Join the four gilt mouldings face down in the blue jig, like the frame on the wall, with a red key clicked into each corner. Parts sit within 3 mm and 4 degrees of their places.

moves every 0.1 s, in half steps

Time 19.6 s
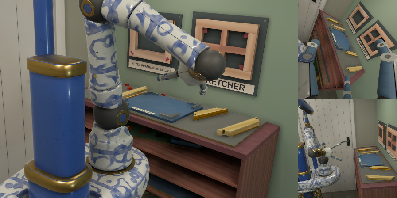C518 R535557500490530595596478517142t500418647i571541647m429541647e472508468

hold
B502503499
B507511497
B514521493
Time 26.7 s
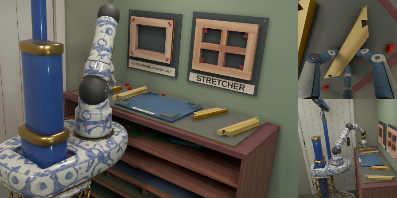C518 R454622672500600500418500557050t500466647i527517647m473517647e464523600

Rt500516493i482488490m518488490
R500492500t500519493i481487490m519487490
R501482498t500521493i483487492m519486491
R501468498t500522492i488487494m514485493
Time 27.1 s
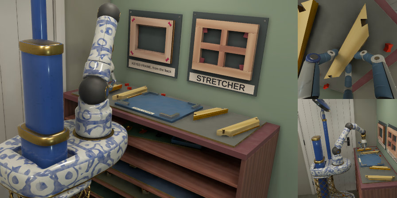C518 R454619672500600500418500557039t500467646i519515644m480515644e464523599

R503456499i489487495m512485494
R516454488t500520493i490486494m510485494
R535458476
R562472457501502498500i491485494m510484494
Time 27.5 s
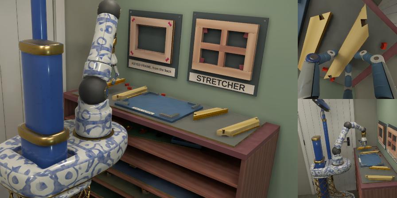C518 R460610668500600501418500557039t500467646i520515644m480515644e465519593

R582488442
R590496435501502498500t500521492i491484494m509483493
R595498434501502498500
R593498433501502498500i492485494m508483493
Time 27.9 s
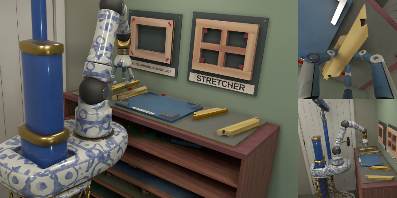C518 R480609654501600502419500558039t500465647i520513644m480514645e469513581

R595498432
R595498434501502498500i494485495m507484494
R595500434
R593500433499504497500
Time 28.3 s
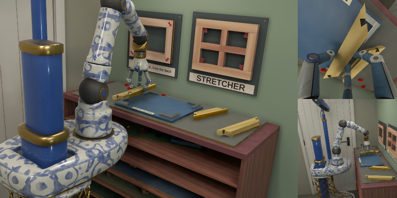C518 R501609638502600503419500559039t500465647i520513645m480513645e471509571

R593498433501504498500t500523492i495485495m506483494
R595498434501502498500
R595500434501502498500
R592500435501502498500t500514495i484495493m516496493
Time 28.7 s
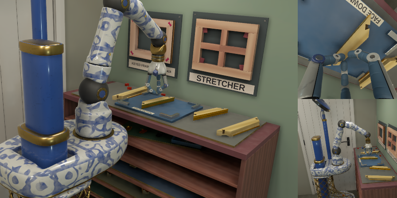C518 R522609623502600504421499561013t500487639i516499640m485498639e474509566

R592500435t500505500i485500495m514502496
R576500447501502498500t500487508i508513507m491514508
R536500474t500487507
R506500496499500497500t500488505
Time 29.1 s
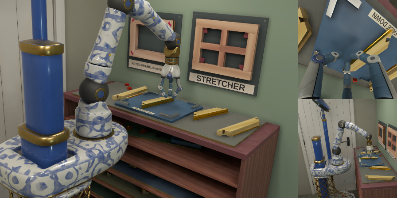C518 R534609614503600505421499561026t500478646i518510645m482510645e478509564

hold
Rt500499500
R500500500
R500498500t500494500i505503500m495503500
R499494502t500489500i510506500m490506500
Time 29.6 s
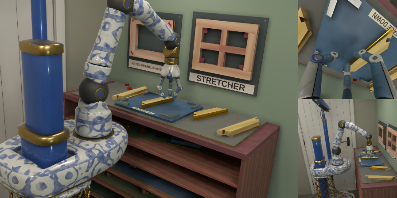C518 R534609614504600504421500561035t500475646i522513646m478512647e478509564

R489494509499504502500t500484500i514508500m486508500
R474498517499508502500t500486500i513508500m487508500
R455500530497512503500i509505500
R440500542494518504500
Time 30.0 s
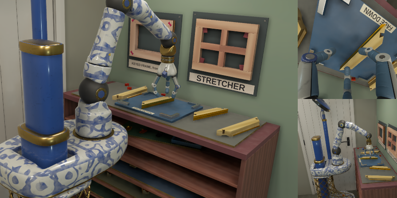C518 R529608618502600503425500566068t500458646i536521647m464521647e476509565

R442502542496518505500
R454502533497514503500
R473504519
R489508507499502502500
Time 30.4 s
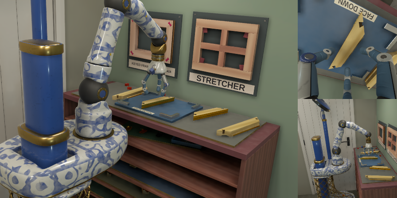C518 R519609626501600500432501573071t500457646i538522646m462522647e475509568

R497508501
hold
hold
hold
R503506499
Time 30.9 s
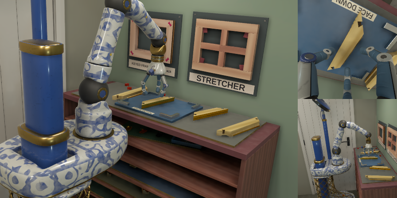C518 R518610626500600500432500573071t500457646i538522646m462522647e475510568

R500514500
R500522500
R500526500t500502500i498499500m503499500
R500526500i496498500m504498500
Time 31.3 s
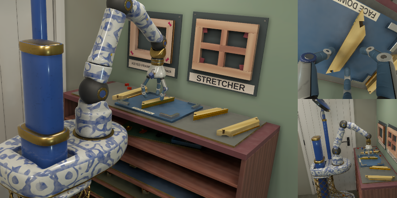C518 R518615626500600500432500573071t500457646i538522646m462522647e477510570

R500524500t500508499i490494498m510494498
R501516498t500504500i497498500m503498500
R500508500t500508500i494497500m506497500
R500504500t500510501i492495501m508495501
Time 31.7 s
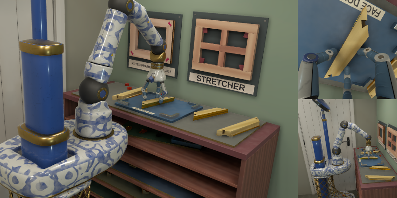C518 R518618626500600500432500573057t500463646i532518646m468518646e478511571

Rt500511500i491495500m510494500
Rt500502499i497498499m504498499
R500500500t500509496i489492495m511493495
R500498500t500516493i481487490m519487490
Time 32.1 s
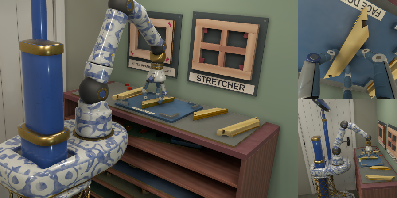C518 R518619626500600500432500573049t500466646i527517646m474517646e478511571

R500490500t500518493i481487490m519487490
R500482500t500521492i481486491m516487492
R500470500t500522492i487486494m512487494
R503462499t500521492i489486494m511486494
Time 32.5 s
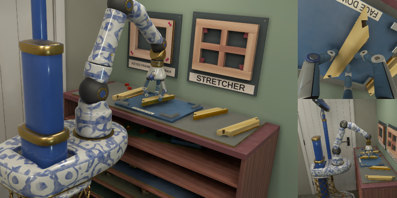C518 R518615626500600500432500573040t500467646i520515644m480515644e477510570

R514464490503498499500t500520493i489485494
R530472478503496499500i490484494m511485494
R557484460503492499500
R578494445503488497500m510484494
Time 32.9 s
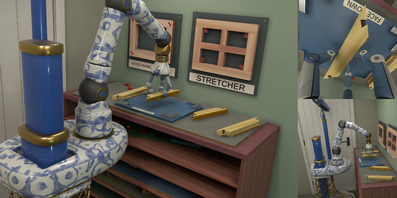C518 R526609621501600502429499571040t500466646i521514645m480515644e476509566

R587500440504486495500i484488492m515488492
R584502441504486495500
R565506454502488494500
R544510468501492496500
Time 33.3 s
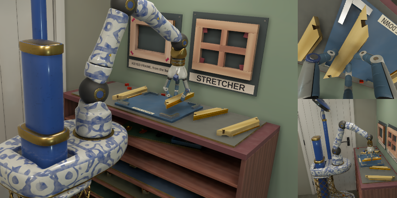C518 R543610608503600505422500563037t500467646i518515644m482515644e482510564

R519512485
R506512496
R500508500
R500502500
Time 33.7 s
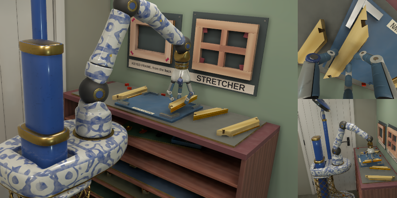C518 R546612607504600505422500562037t500467646i518515644m482515644e484511564

hold
hold
R497506501496500494500
R496512501492500491500
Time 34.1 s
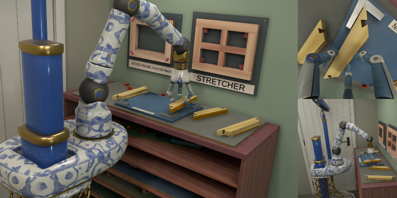C518 R546613607507600503422503562037t500467646i518515644m482515644e483511564

R496514501494500494500
R500514500
R498514499
R496510499
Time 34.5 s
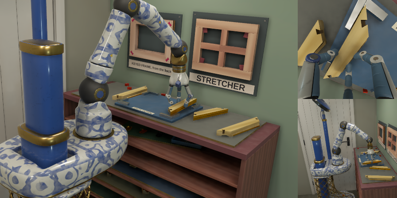C518 R545616606508600501422506562037t500467646i518515644m482515644e484511566

R498508499499500502500
R501506498497500503500
R502506501495500503500
R502508501495500503500
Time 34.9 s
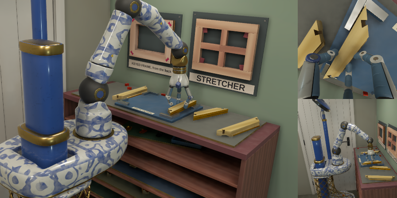C518 R545618606506600498422506562037t500467646i518515644m482515644e485512567

R502506501495500503500
R504504501497500503500t500516495i490491494m510491494
Rt500505499i497497499m503497499
Rt500499500i501500500m499500500
